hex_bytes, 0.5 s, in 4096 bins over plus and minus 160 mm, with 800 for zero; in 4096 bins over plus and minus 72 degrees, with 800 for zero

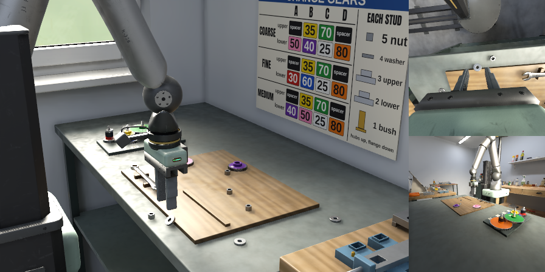R -84 445 922, 0 100 -1, -48 0 87, 37. Base. Camera 506, 0 32 95, 100 1 0

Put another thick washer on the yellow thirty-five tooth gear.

8098088DF7EE7EA800A9C800800800
